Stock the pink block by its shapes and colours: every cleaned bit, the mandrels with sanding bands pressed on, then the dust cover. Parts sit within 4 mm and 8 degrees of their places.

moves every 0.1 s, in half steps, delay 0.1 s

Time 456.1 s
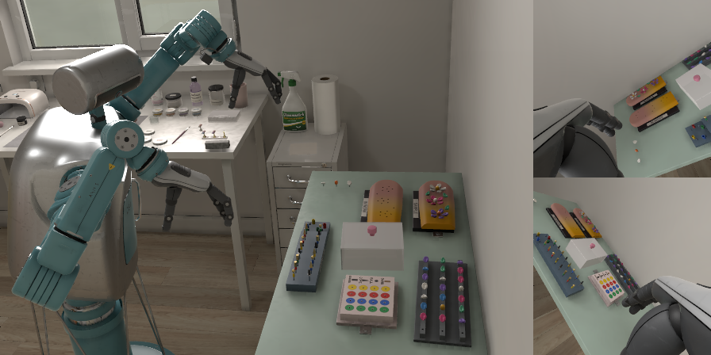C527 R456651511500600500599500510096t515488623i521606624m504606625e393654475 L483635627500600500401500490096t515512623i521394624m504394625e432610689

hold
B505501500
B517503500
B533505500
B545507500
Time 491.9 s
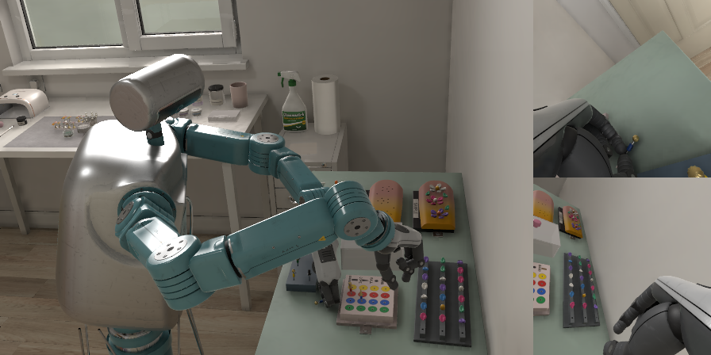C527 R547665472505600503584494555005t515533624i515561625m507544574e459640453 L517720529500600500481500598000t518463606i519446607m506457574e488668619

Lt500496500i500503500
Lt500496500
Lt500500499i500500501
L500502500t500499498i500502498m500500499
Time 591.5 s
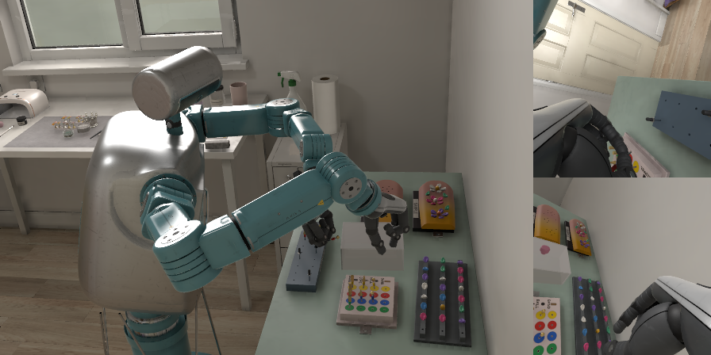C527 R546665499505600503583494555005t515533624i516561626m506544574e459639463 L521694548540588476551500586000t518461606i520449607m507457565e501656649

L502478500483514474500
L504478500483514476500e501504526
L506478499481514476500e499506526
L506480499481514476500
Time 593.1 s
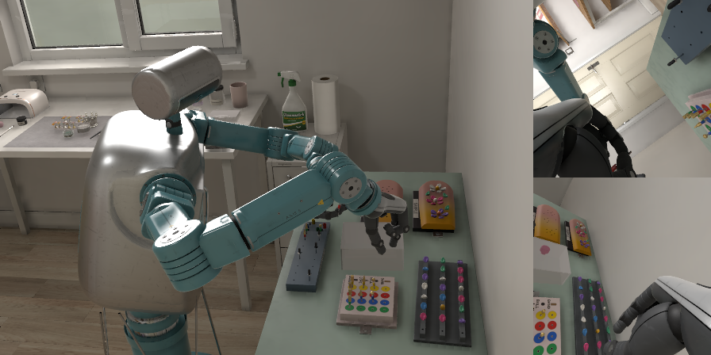C527 R546665499505600503583494555005t515533624i516561626m506544574e459639463 L528674545556517419582500557000t518461606i520449607m507457565e496682661

L504494500
hold
hold
hold
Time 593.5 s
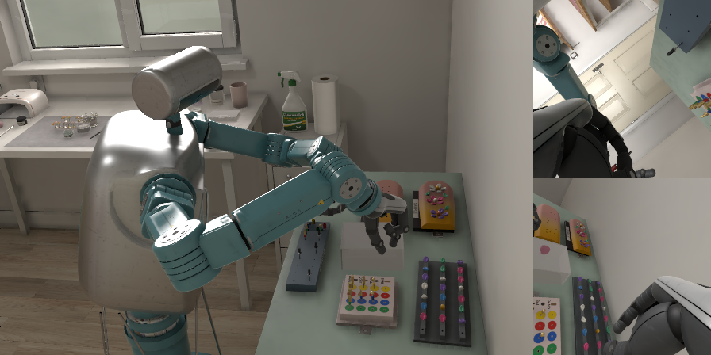C527 R546665499505600503583494555005t515533624i516561626m506544574e459639463 L529672545555511417584500555000t518461606i520449607m507457565e495685659

R495498507
R490494517
R479486532
R471482547
R468480554
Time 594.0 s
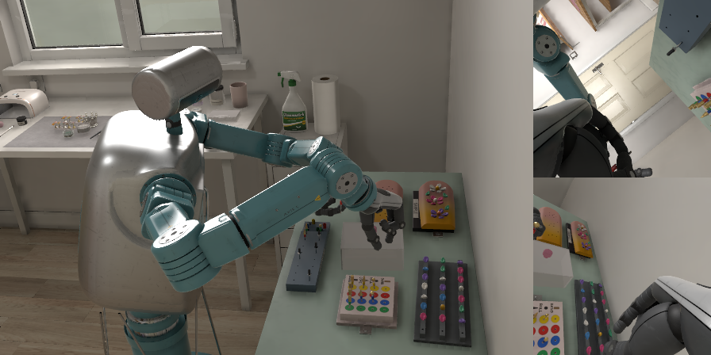C527 R544664503505600503583494555005t515533624i516561626m506544574e459639463 L529672545555511417584500555000t518461606i520449607m507457565e495685659

R468478554
R466480554
R466480554
R467480552
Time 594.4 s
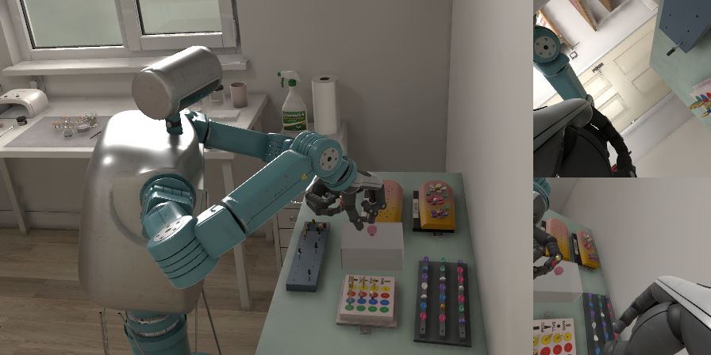C527 R536659515505600503583494555005t515533624i516561626m506544574e458637463 L529672545555511417584500555000t518461606i520449607m507457565e495685659

R469480550
R474484541
R481488530
R490494517
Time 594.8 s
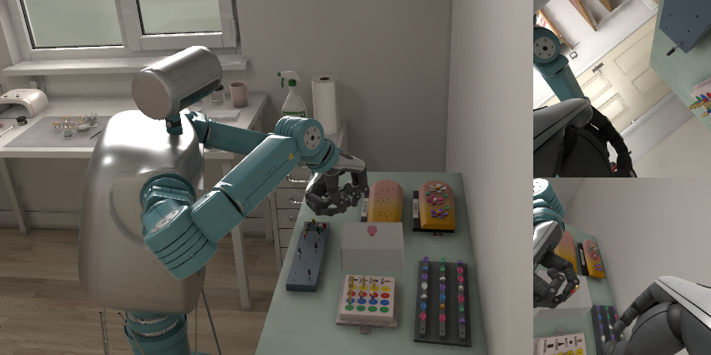C527 R530655525505600503583494555005t515533624i516561626m506544574e457633465 L529672545555511417584500555000t518461606i520449607m507457565e495685659

hold
R500500502
hold
R500500500
hold
R500500500
R499500508
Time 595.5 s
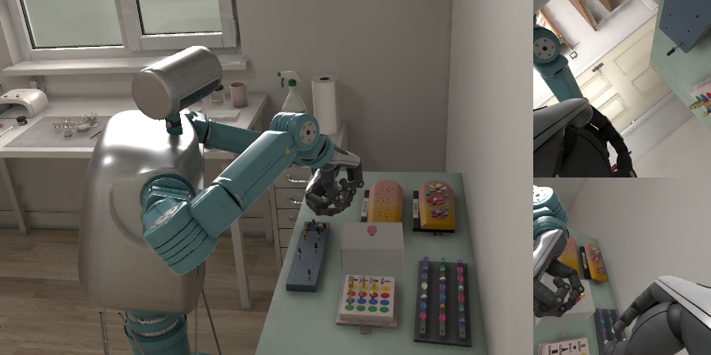C527 R529654527505600503583494555005t515533624i516561626m506544574e457632465 L529672545555511417584500555000t518461606i520449607m507457565e495685659

R498502520
R500506536
R500510552e518476516
R498510561
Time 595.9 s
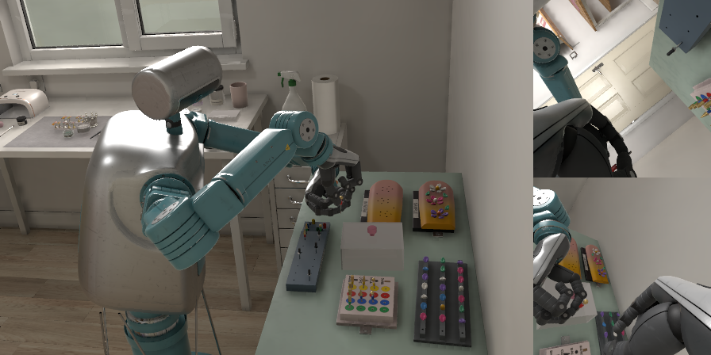C527 R528655532505600503583494555005t515533624i516561626m506544574e458629466 L529672545555511417583500555000t518461606i520449607m507457565e495685659

R498510559
R499508546
R500506534
R500502518 L500500498
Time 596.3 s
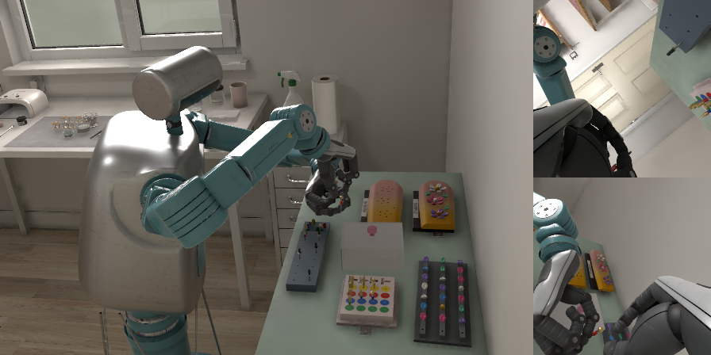C527 R528657543505600503583494555005t515533624i516561626m506544574e463623471 L529672545555511417583500555000t518461606i520449607m507457565e495685659

R499500508
hold
hold
hold
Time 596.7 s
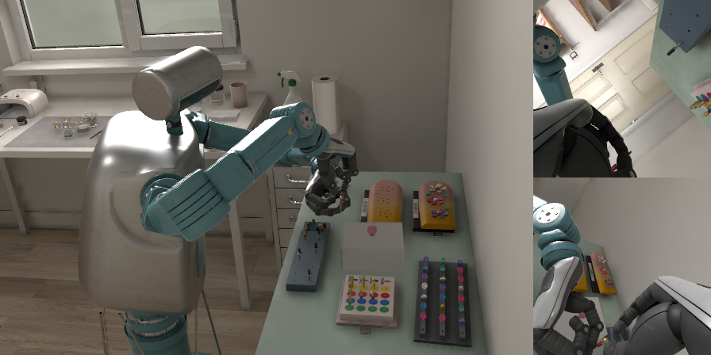C527 R528657546505600503583494555005t515533624i516561626m506544574e464621473 L529672545555511417583500555000t518461606i520449607m507457565e495685659

R502506502
R504516504
R504528504
R504534502
R502530500 Lt501497499m500499499
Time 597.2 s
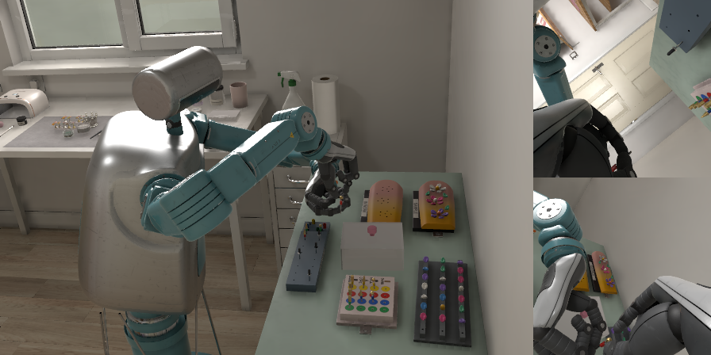C527 R529660547505600503583494555005t515533624i516561626m506544574e464622473 L529672545555511417583500555000t518461606i520449607m507457565e495685659

R500522500t500503500i500497500
R500512500t500506500i500495500
R500506500i500495500
Rt500505500i500494500
